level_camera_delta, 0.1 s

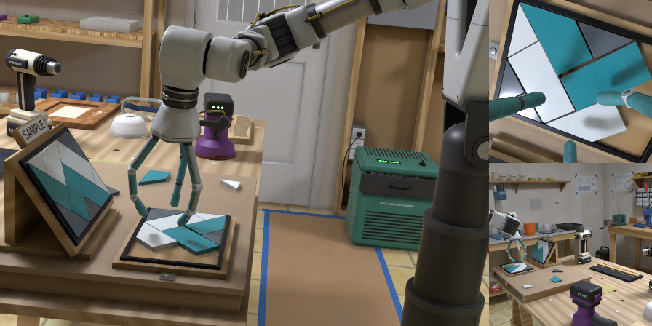R -102 430 1139, -6 99 12, -25 10 -96, 66, tips 0 -39 199, 34 20 199, -34 19 199. Base. Camera 534, 2 28 96, 100 -9 0

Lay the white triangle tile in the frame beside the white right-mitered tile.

R520498561498494497499t500500500i500499500m500501500 B500500500
